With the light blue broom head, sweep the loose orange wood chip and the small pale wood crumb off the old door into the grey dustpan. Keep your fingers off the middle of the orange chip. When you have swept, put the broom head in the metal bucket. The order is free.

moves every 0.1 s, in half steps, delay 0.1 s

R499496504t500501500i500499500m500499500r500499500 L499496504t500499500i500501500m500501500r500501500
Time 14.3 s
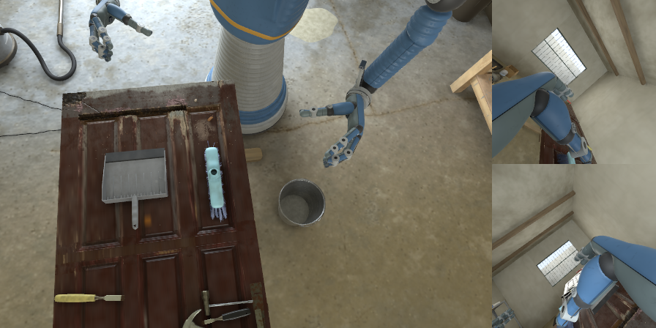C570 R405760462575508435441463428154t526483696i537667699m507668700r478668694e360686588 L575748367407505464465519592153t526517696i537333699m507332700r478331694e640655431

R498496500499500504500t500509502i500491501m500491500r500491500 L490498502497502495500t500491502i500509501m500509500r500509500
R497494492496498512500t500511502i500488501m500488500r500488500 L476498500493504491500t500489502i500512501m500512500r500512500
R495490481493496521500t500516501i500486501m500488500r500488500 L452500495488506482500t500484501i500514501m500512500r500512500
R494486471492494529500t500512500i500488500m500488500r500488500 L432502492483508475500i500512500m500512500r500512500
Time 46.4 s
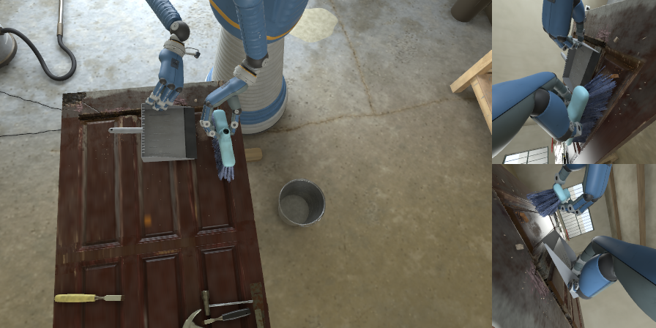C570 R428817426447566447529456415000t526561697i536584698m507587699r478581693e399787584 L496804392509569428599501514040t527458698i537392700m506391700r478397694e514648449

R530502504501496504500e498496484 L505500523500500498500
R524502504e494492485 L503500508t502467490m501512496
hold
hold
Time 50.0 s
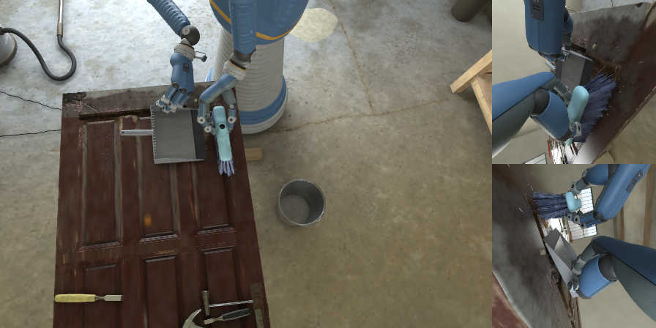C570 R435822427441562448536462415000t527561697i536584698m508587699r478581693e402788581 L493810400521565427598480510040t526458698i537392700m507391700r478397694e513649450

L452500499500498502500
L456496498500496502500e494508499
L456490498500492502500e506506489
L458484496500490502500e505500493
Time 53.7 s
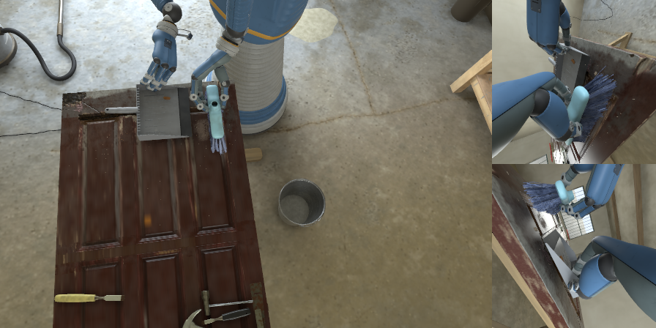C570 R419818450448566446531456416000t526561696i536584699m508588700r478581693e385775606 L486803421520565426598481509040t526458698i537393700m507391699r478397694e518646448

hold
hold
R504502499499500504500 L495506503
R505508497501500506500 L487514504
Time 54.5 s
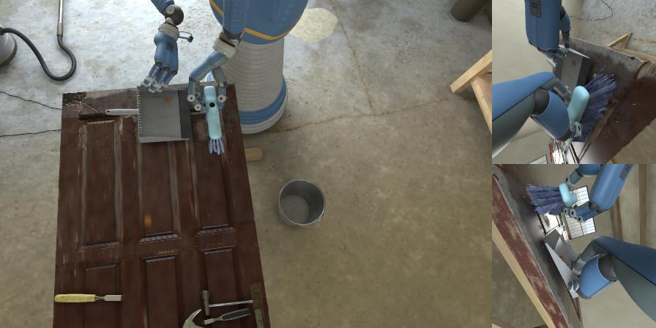C570 R420820449444565448534460415000t526561696i536584699m508588700r478581693e386776603 L483807422520565426598480510040t526458698i537392700m507391699r478397694e514649448

R507504497 L491508505
R504500501500500502500e507508497
hold
hold
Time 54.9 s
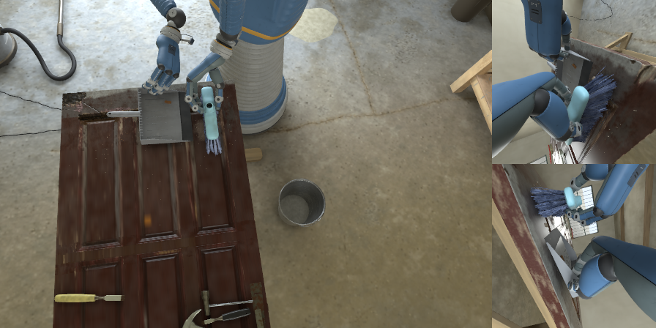C570 R420823448442564449535463414000t526562696i536584699m508588700r478581693e387777601 L480809423520564426598480510040t526458698i537392700m507391699r478397694e512652449

Rt503529489i500482492m500487494
L502498500
hold
hold
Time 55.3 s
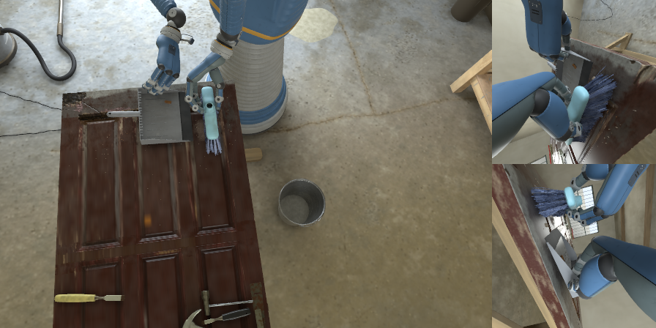C570 R420823448442564449535463414000t526562696i536584699m507588700r478581693e387778601 L481809423520565426598481510040t526458698i537393700m507391699r478397694e512652449

L504498501
hold
hold
hold
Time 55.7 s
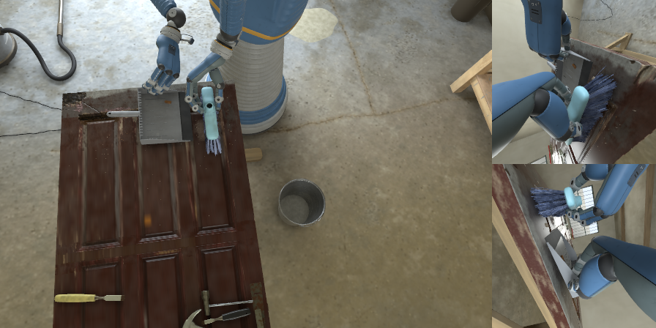C570 R420823448442564449535463414000t526562696i536584699m506588700r478581693e387778601 L481810423520565426598481510040t526458698i537393700m507391699r478397694e512652449

L502496500
hold
hold
hold
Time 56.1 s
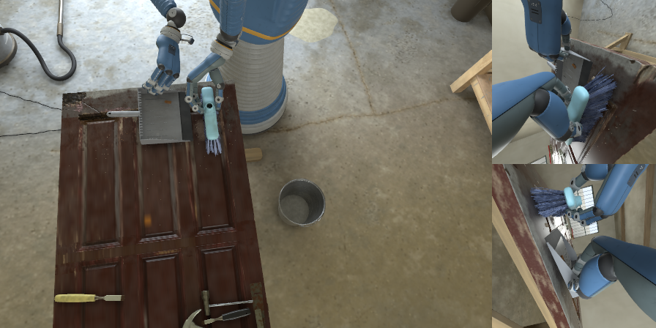C570 R420823448442564449535463414000t526562696i536584699m506588700r478581693e387777601 L481810422520565426598481510040t526458698i537393700m507391699r478397694e512652449

hold
hold
hold
hold
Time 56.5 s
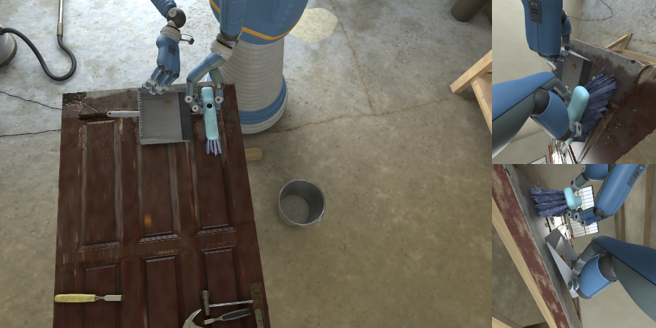C570 R420823448442564449535463414000t526562696i536584699m506588700r478581693e387777601 L481810422520565426598481510040t526458698i537393700m507391699r478397694e512652449

hold
hold
L488498498
L472498496
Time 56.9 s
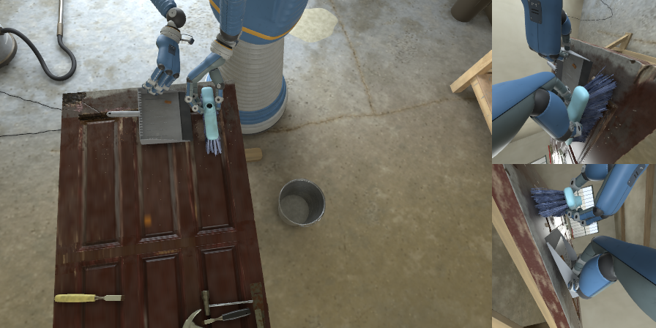C570 R420823448442564449535463414000t526562696i536584699m506588700r478581693e387777601 L481810422520565426598481510040t526458698i537393700m507391699r478397694e512652449

L460498496
L456496496
L458494498t504468491m501513495
L460494496500496502500e491506505
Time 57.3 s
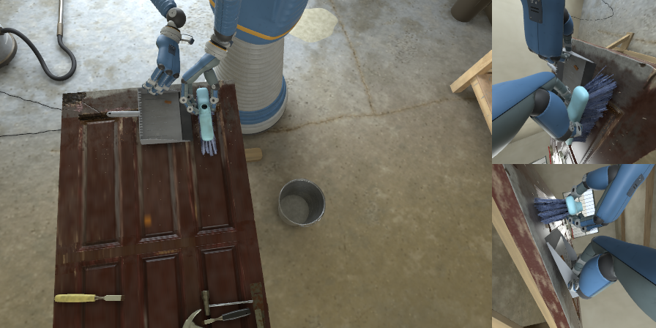C570 R420823448442564449535463414000t526562696i536584699m506588700r478581693e387778601 L474810421521565426597480510040t526458698i537393700m507391699r478397694e510652451

L462490496500494502500
Rt503528489i500481492m502486493r500499500 L464488497500490502500
L462484496500488502500e498506498
L462482496500488502500e509510479
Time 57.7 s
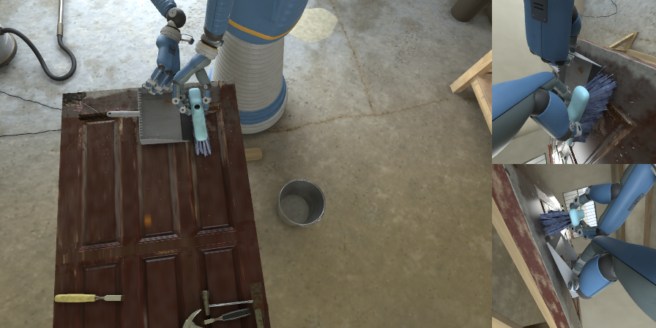C570 R420823448442564449535463414000t526562696i536584699m507588700r478581693e387777601 L467809420524565427597480514040t527458698i537393700m507392699r478397694e508652454

L464482495500486502500e505514482
L463484492500486502500e495514495
L456488494499482504500e491524495
L454490493499480504500e492536485
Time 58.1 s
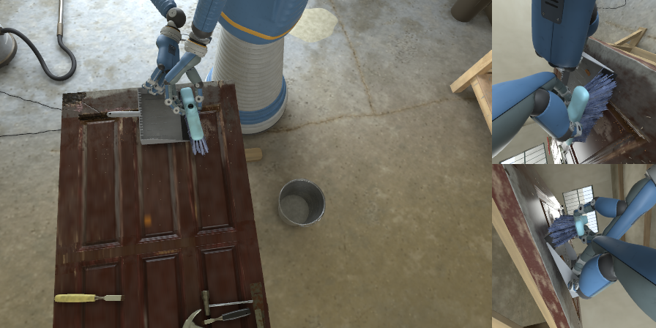C570 R420823448442564449535463414000t526562696i536584699m508588700r478580693e387777601 L461807420530565430596480522040t527458698i537393700m507392699r478397694e508653453

L460494494500482502500e490538486
L472492496500486502500e491526493
L496482501
L521470505499500504500
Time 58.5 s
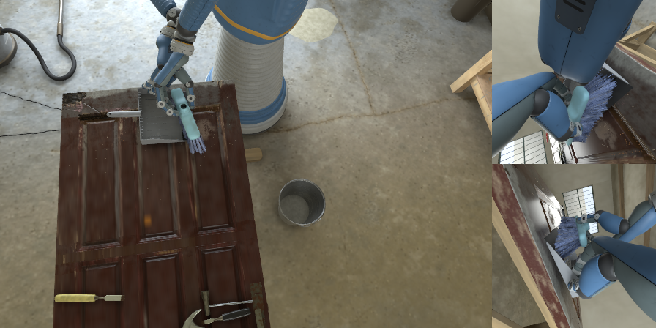C570 R420823448442564449535463414000t526562696i536584699m508588700r478581693e387777601 L453806418539565435592480534040t527458698i537392700m507392699r478397694e506658451

L559470511500512502500
L587478513500522502500
L609490514500528500500e552474463
L616496511498528498500e545476472
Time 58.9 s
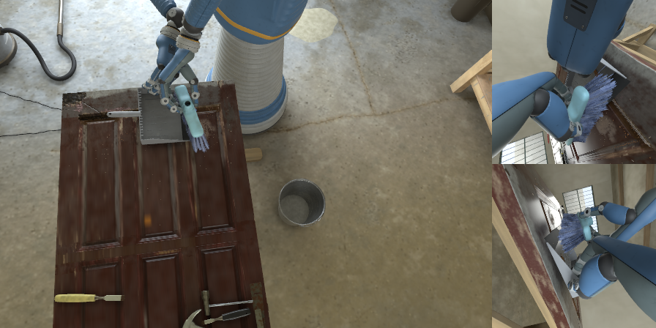C570 R420823448442564449535463414000t526562696i536584699m508588700r478581693e387777601 L460802420534565432594482529040t527458698i537392700m507392699r478397694e511652450

L617498505499524496500e542480474
L609498500499520496500
L592496495499512496500
L570496494501506496500
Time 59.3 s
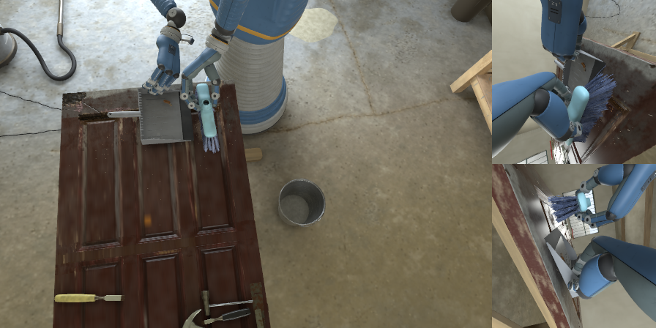C570 R420823448442564449535463414000t526562696i536584699m508588700r478581693e387777601 L479801421520565427598483512040t527458698i537392700m507392699r478397694e521647443

L539496494499502496500
hold
L504498499499498496500
hold
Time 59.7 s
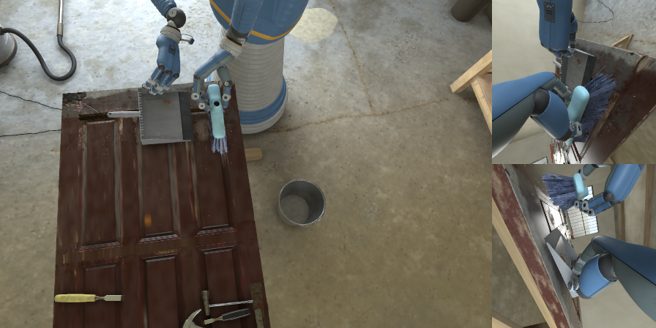C570 R420823448442564449535463414000t526562696i536584699m508588700r478581693e387777601 L488801421518565426598482508040t527458698i537393700m507392699r478397694e526646440

hold
L504496503
L504496503500498500500
R502486500 L511496496500496500500
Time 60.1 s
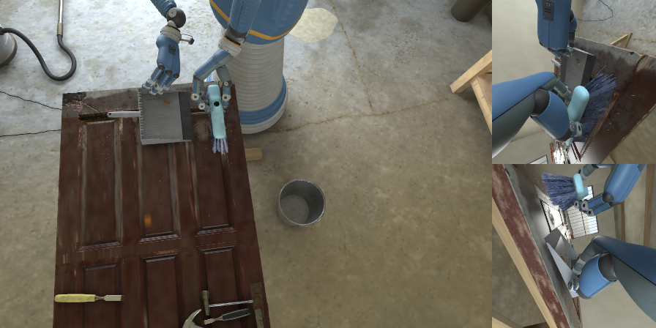C570 R420823448442564449535463414000t526562696i536584699m508588700r478581693e387777601 L488801420519565427598481509040t527458698i537392700m507392699r478397694e525646441

R502470500 L527494484502490500500
R497458492498494500500 L549492469504480503500e538494473
R489456478498486498500 L571490456507472505500t502468491e562490461
R476468460500476498500 L589488444509464505500e577486457
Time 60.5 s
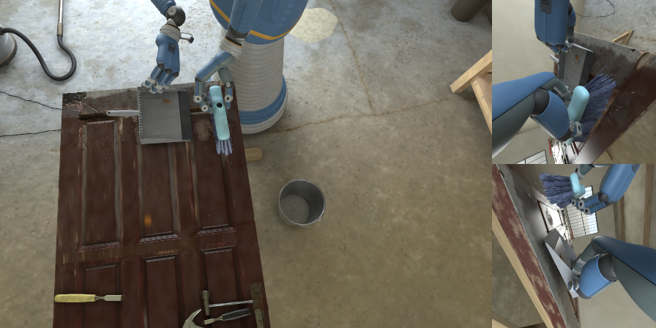C570 R420819448442564449536463414000t526562696i536584699m508588700r478581693e386776600 L492801418524566428597481514040t527458698i537392700m507392699r478397694e527645440

R465484446501466496500 L598488436511460506500e587482460
R458496439499458494500 L603486434511458506500e590480467
R455500437499454494500 L603486432509458505500e589480471
R453500434499454492500 L605486435510456503500e589480475
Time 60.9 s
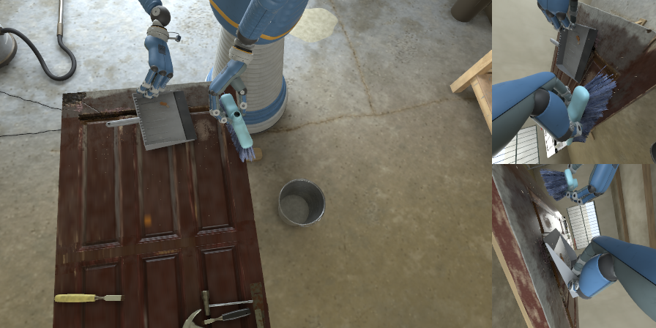C570 R415817439453565440551464422000t526562696i536584699m508588700r478581693e377764598 L509800408536572440592483535040t527458698i537393700m507392699r478397694e543642432

R453496432499454492500 L605484433510456503500
R451498432499456492500 L605486433509456505500
R451498432499456492500 L605486433507458505500e582484490
R451500432501458494500e497450398 L605488435507458507500e582490490
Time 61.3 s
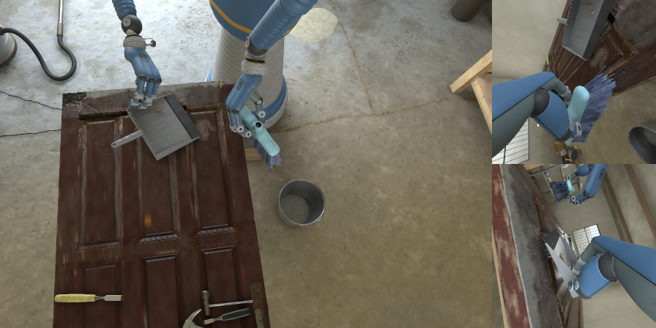C570 R409818427472567431568463437000t526562696i536584699m508588700r478581693e369749590 L526799398547576455582482555040t527458698i537393700m507392699r478397694e561637429

R451500434501458494500e513466387 L606492439507460507500e585494488
R458504439504464499500 L609498445508460511500e591502487
R469510451509476505500 L613506450508462515500e603512485
R485514465514488516500 L615516458507462519500e617524485
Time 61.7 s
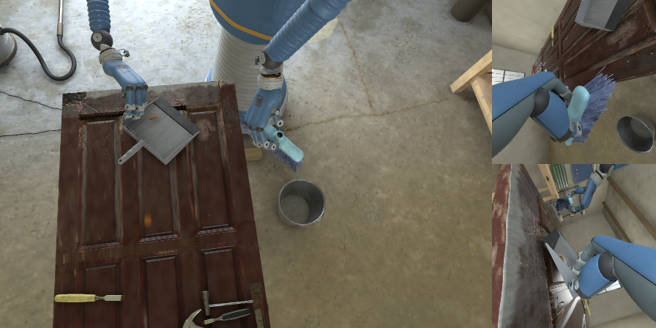C570 R401819413498568426583460460000t526562696i536584699m508588700r478581693e370741572 L547798386552582476564481575040t527458698i537393700m507392699r478397694e579635427

R499520482519502525500 L616524467505464521500e634538483
R505520493518508529500 L615532475504466525500
R506514501515510524500r501497499 L612538480502468527500
R501508504510506516500t501516495i500490496m500493497r500499500 L608542482502470529500
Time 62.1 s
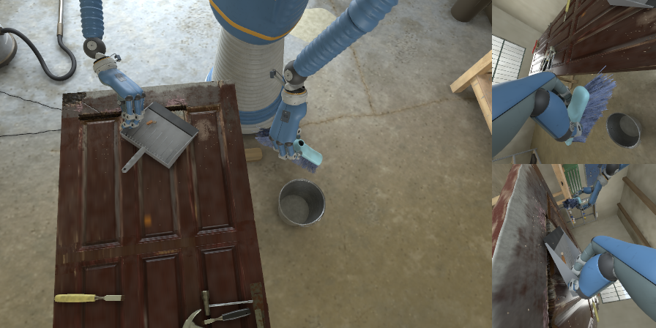C570 R399824408492574433588474461000t527562696i536584699m508586699r478580693e371731559 L567804380544590492548484587040t527458698i537393700m507392699r478397694e606640426

Rt500502500i500499500m500501501r500501500 L604546483502470531500e653574519
R497500504t500499500i500502500m500503501r499503501 L603548477502470531500e648578528
R499498504500500500500t500498499i500503500m500504500r500505500 L603550475504470531500e631578533
Rt500497499i500503499m500505499r500505500 L601552471504470529500e610578533
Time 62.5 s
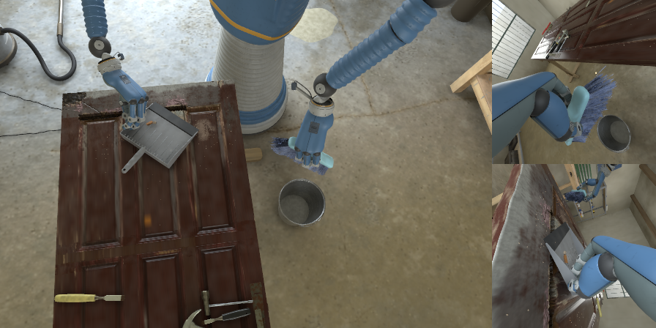C570 R399825408485576437589482457000t527560697i536586699m508587700r478580693e371725556 L586813377525597501533490594040t527458698i537393700m507392699r478397694e636652430

Rt500494500i500507500m500508500r500509500 L598554466502470529500e585572527
R499488504t500492501i500510500m500509500r500512500 L595558461502470529500e558566515
R499470504t500485501i500517501m500515500r500520501 L593564459502468529500e542568504
R499444504i500515501m500513500r500518501 L587572460500468528500e538582500
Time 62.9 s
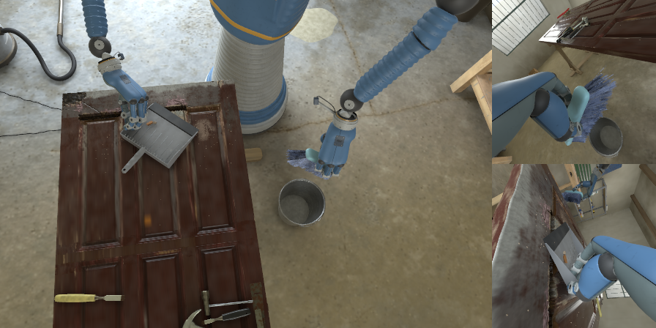C570 R399825408485576437589482457011t527556697i536591699m508594700r478588693e371725557 L600823372507599507519492598040t527458698i537393700m507392699r478397694e654663437

R501422506i501510501r500513501 L578586467498470526500e544604502
R506410517 L564602477496472524500e546626505
R511400532 L549612485497474520500
R515396549 L533612493494476515500
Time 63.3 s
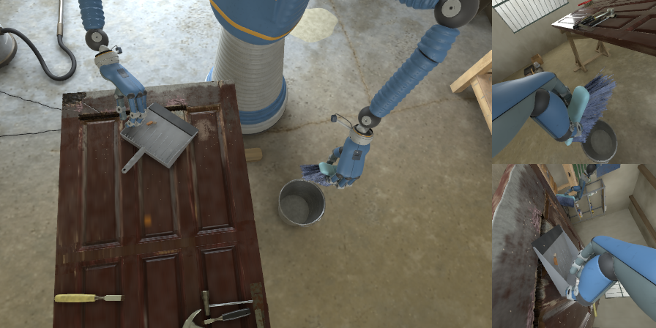C570 R399814409484576437589482457039t527542697i537607700m508608700r478608694e368716559 L615840364484598509502491600040t527458698i537393700m507392699r478397694e663679438

R520400559t500500501 L518606499492480513500
R521404564 L512602504491482509500
R522402568 L508600503491484509500
R526396571 L506598503491484509500t501468491
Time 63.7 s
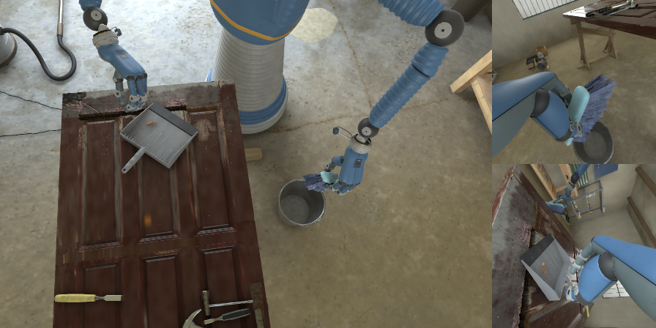C570 R403796418484575436589483457040t527542698i537607700m508608700r478609694e364699567 L618861363473596506491491599040t527458698i537393700m507392699r478397694e672706445

R527392575 L502580502493486507500
R527392577 L498556502493490505500
R525392576 L498526500
R525392576502498498500 L498506502496496499500
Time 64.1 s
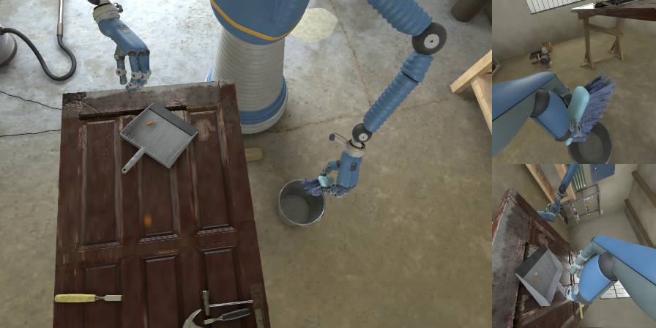C570 R408777431484575436588482457040t527542698i537607700m508608700r478609694e362682579 L619878363468595502484493598040t526458698i537393700m507392699r478397694e675730455

R525390576 L500494500
R525390575
R526394573
R525404566
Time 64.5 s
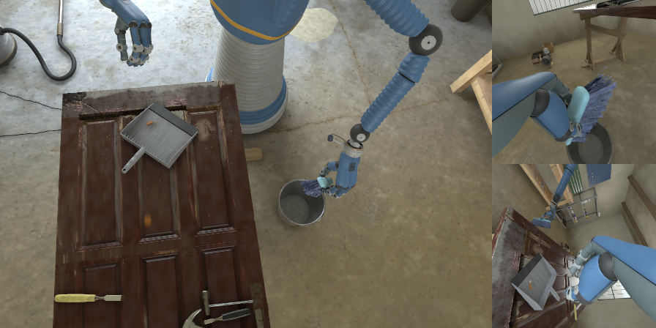C570 R411760443485575436589482457040t527542698i537607700m508608700r478609694e365665593 L619879362468595500482494598040t526458698i537393700m507392699r478397694e675733456

R520424554
R513444538
R505468523
hold
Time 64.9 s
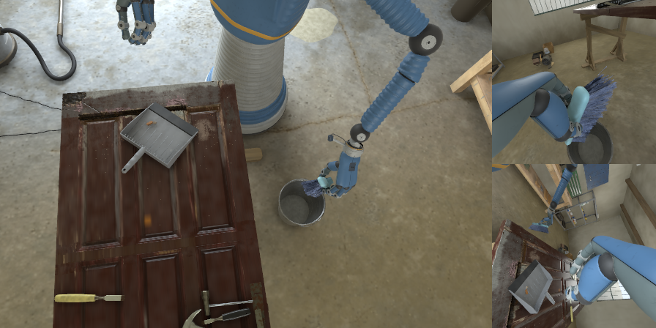C570 R416744454485575436589482458040t527542698i537607700m508608700r478609694e369654604 L619879363468595500482494598040t526458698i537393700m507392699r478397694e675733456

hold
hold
hold
hold
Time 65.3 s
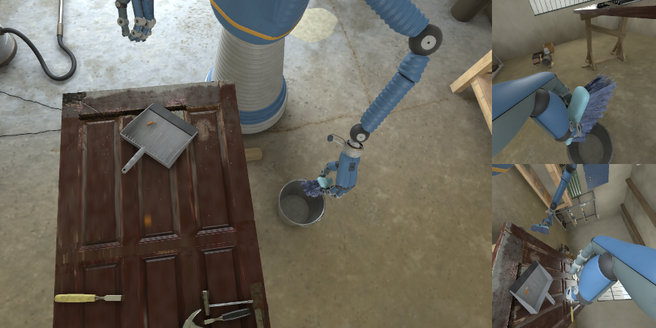C570 R416742455485576437589482457040t527542698i537607700m508608700r478609694e370652605 L619879362468595500482494598040t526458698i537393700m507392699r478397694e675733456

hold
hold
R497498506
hold
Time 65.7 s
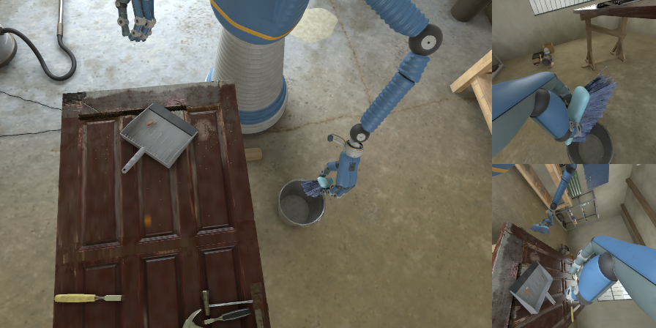C570 R416742455485576437589482457040t527542698i537607700m508608700r478609694e370652605 L619879362468595500482494598040t526458698i537393700m507392699r478397694e675733456

R497498506
hold
Lt503468491
hold
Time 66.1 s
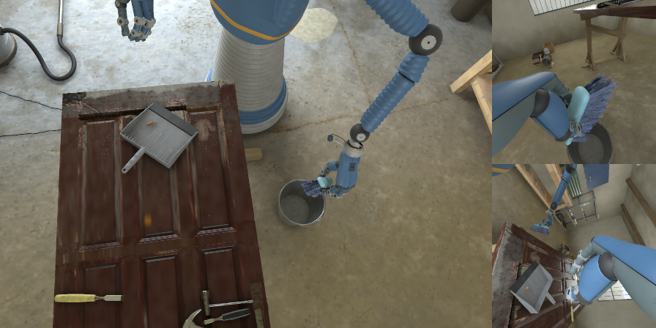C570 R416742456485576437589482458040t527542698i537607700m508608700r478609694e370652606 L619879362468595500482494598040t526458698i537393700m507392699r478397694e675733456

hold
hold
hold
hold
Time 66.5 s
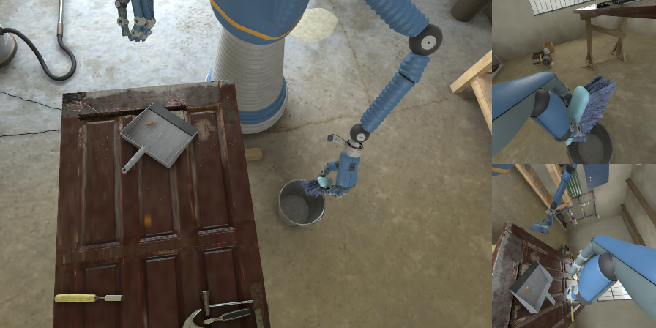C570 R416742456485576437589482458040t527542698i537607700m508608700r478609694e370652606 L619879362468595500482494598040t526458698i537393700m507392699r478397694e675733456

hold
hold
hold
hold
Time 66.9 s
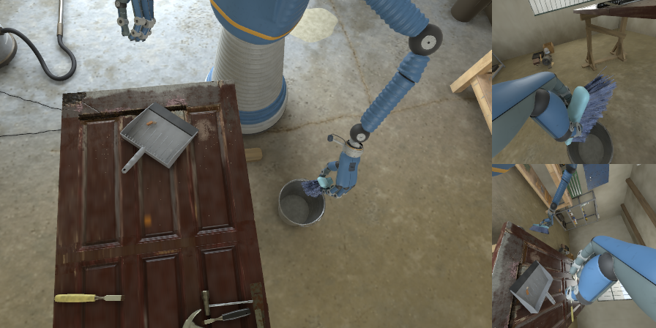C570 R416742456485576437589482457040t527542698i537607700m508608700r478609694e370652606 L619879362468595500482494598040t526458698i537393700m507392699r478397694e675733456

hold
hold
hold
hold
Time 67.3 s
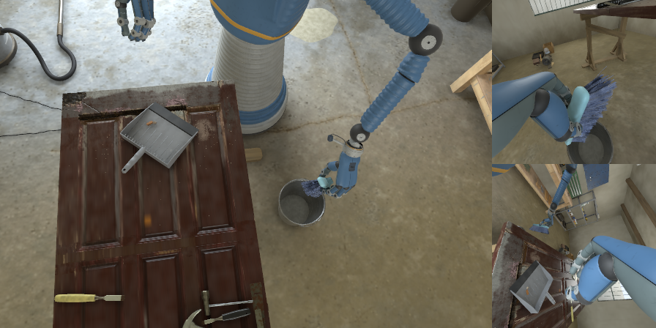C570 R416742456485576437589482457040t527542698i537607700m508608700r478609694e370652606 L619879362468595500482494598040t526458698i537393700m507392699r478397694e675733456

hold
hold
hold
hold
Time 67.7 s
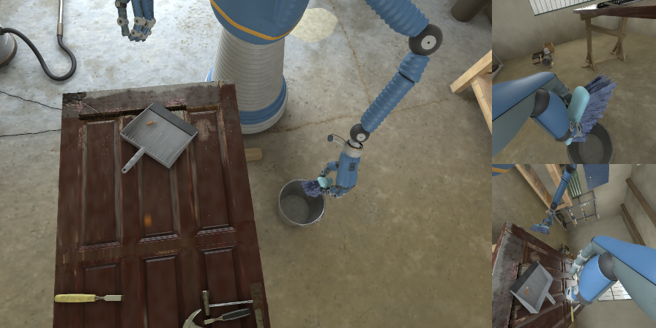C570 R416742456485576437589482457040t527542698i537607700m508608700r478609694e370652606 L619879362468595500482494598040t526458698i537393700m507392699r478397694e675733456

hold
hold
hold
hold
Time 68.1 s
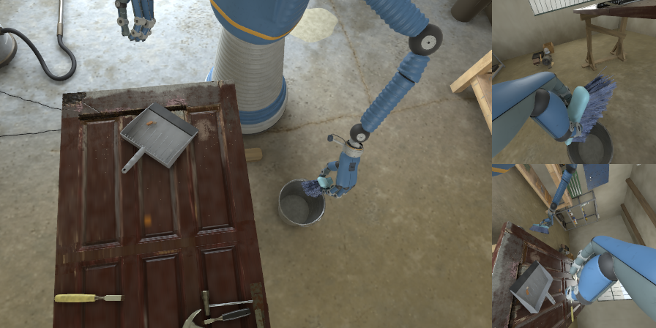C570 R416742456485576437589482457040t527542698i537607700m508608700r478609694e370652606 L619879362468595500482494598040t526458698i537393700m507392699r478397694e675733456

hold
hold
hold
Lt504468491i499522493
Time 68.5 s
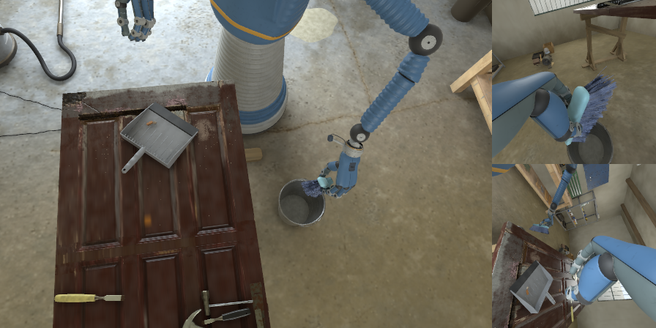C570 R416742456485576437589482457040t527542698i537607700m508608700r478609694e370652606 L619879362468595500482494598040t526458698i537393700m507392699r478397694e675733456

hold
hold
R499502504 L499498504
R499510504e502506486 L499506504e498518500
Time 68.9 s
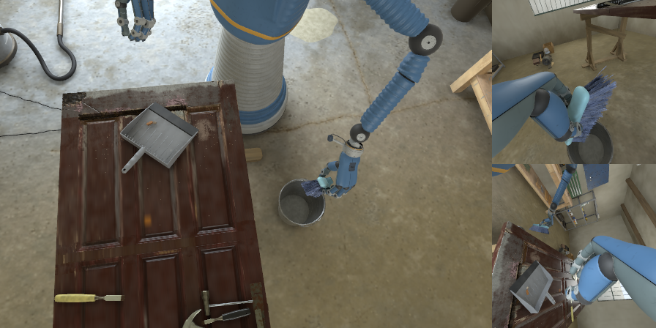C570 R416742456485576437589482457040t527542698i537607700m508608700r478609694e370652606 L619879362468595500482494598040t526459698i537393699m507392699r478397694e675733456

R499522504e504518488 L499518504e498530500
R499532504e502532488 L501530504e498540498
R499542504e499546490 L500540502e496550497
R499550504e498554490 L500548502e496558499
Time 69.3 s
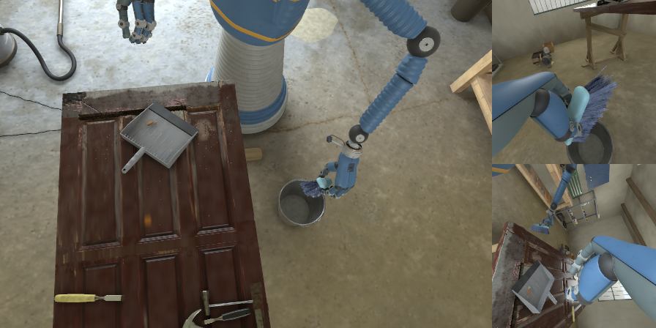C570 R416745456485576437589482457040t527542698i537607700m508608700r478609694e370655605 L619882363468595500482494598040t526459698i537393699m507392699r478397694e675737457

R499560504e496560487 L500556502e494566499
R499558504e496560487 L501554504e496564499
R499552504e498556490 L502548502e496558499
R499548504e499552490 L502544502e498554498
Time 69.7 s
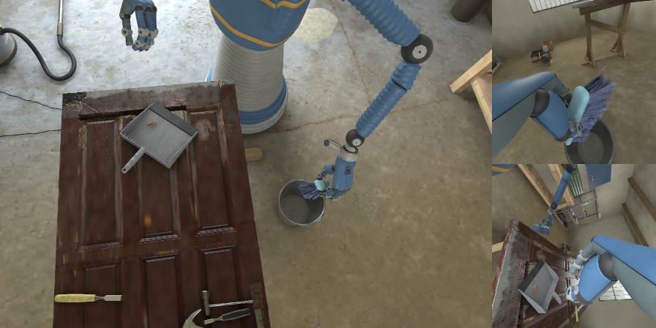C570 R416757456485576437589482457040t527542698i537607700m508608700r478609694e370665605 L619894362468595500482494598040t526459698i537393699m507392699r478397694e675748457

R499548504e499552490 L501544504e496554497
R499546504e499550490 L501544504e496552497
R499546504e498550490 L499544504e496554497
R499544504e499548490 L500542502e496552497
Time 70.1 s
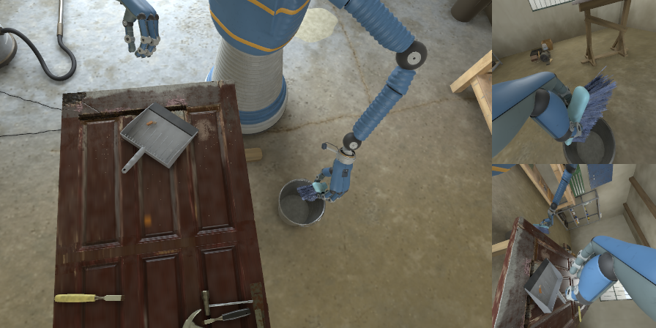C570 R416765456485576437589482458040t527542698i537607700m508608700r478609694e370674605 L619902362468595500482494598040t526459698i537393699m507392699r478397694e675757457

R499546504e499550490 L499540504e498550498
R499546504e499550490 L502540502e498550498
R499544504e499550490 L501540504e497550495
R500546502e499550490 L501544504e496552497
